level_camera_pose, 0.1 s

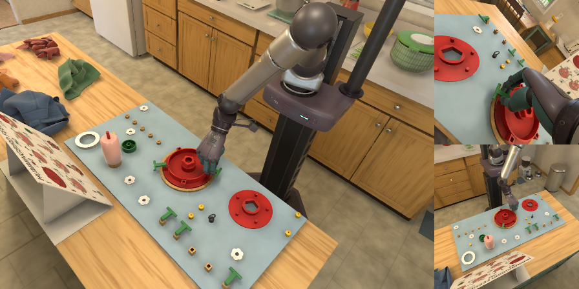R 52 770 651, 0 100 1, -45 1 -89, 7, tips 15 35 124, 24 57 125, 7 57 126, -10 43 56, -22 42 51. Base. Camera 843, 6 71 71, 100 -9 0
R513692413500600501455501411007t500500500i500500500m500500500r500500500l500500500 B500500500

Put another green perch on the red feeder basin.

R513694413500600501455501411000t502515495i498492497m499492496
